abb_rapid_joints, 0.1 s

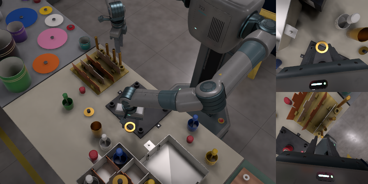R joints 95 76 -103 139 -95 83 -57, 390 -365 973, 0 0 -100, -87 -50 0, 39. L joints 92 8 -116 77 -82 65 -77, 655 -4 878, 1 0 -100, 59 -81 1, 54. Torso joints 754. Base. Camera 1089 481 2111, -40 -40 -82, -71 70 1
T_ROB_R: MoveAbsJ [95.0,75.8,-103.1,138.7,-95.5,83.5,-56.9], vmax, fine, tool0;
T_ROB_R: g_MoveTo 39.4;
T_ROB_L: MoveAbsJ [92.4,8.0,-115.8,77.5,-82.3,65.3,-76.8], vmax, fine, tool0;
T_ROB_L: g_MoveTo 53.6;
Set_torso [754.0];
Set_base [0.0,0.0,0.0];

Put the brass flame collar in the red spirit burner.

T_ROB_L: MoveAbsJ [94.9,6.1,-116.2,88.6,-83.9,64.4,-60.3], vmax, fine, tool0;
T_ROB_L: g_MoveTo 42.9;
